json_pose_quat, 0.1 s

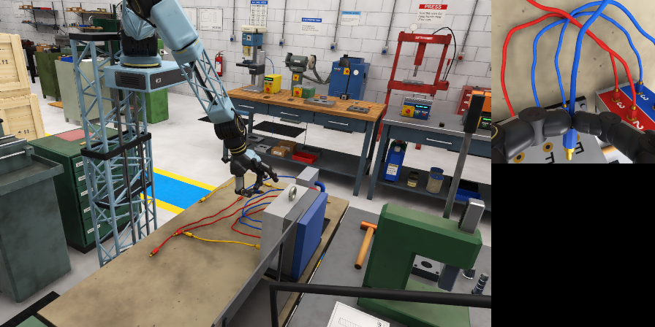R 620 -126 166, 32 21 -93, 31 90 31, 0, tips 0 -14 158, 30 102 174, 0 9 160, -30 94 176. Base. Camera 925 -1160 746, -29 87 -40, 94 34 5
{"arm": {"position": [0.620, -0.126, 0.166], "rotation": [0.141, 0.183, 0.964, 0.133], "gripper": 0.000, "thumb": [0.000, -0.014, 0.158], "index": [0.030, 0.102, 0.174], "middle": [0.000, 0.009, 0.160], "ring": [-0.030, 0.094, 0.176]}, "base": [0.000, 0.000, 0.000]}

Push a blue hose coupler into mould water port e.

{"arm": {"position": [0.643, -0.129, 0.137], "rotation": [0.128, 0.116, 0.973, 0.152], "thumb": [0.000, -0.006, 0.153], "index": [0.030, 0.108, 0.170], "middle": [0.000, -0.005, 0.152], "ring": [-0.030, 0.095, 0.176]}}
